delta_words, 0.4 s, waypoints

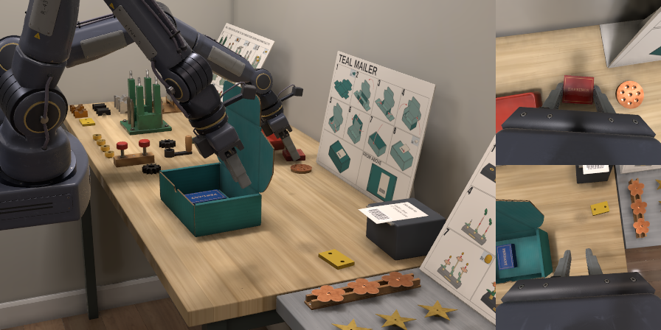R -13 478 1312, 41 90 15, 35 0 -94, 28. L 124 622 1916, 45 89 6, 14 0 -99, 56. Base. Camera 640, 0 33 95, 100 0 0

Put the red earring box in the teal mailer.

R right 0 L up 13 away 1 close 10
